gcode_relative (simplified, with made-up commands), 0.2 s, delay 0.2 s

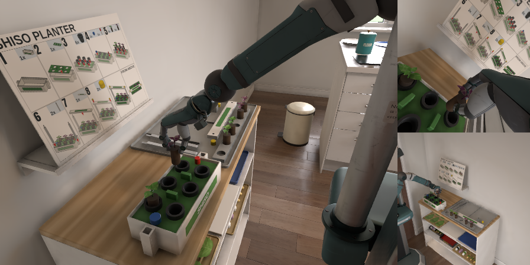R 23 613 1026, 0 9 -100, -3 100 9, 21, tips 16 28 124, 21 65 125, 4 64 125. Base. Camera -490 252 1438, 76 41 -51, 46 -89 -4

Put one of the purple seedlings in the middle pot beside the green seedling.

G91 G1 X0.0 Y0.0 Z0.0 A0.0 B0.0 C0.0 S6.5
M100 (base) -8.9 0.0 -0.2
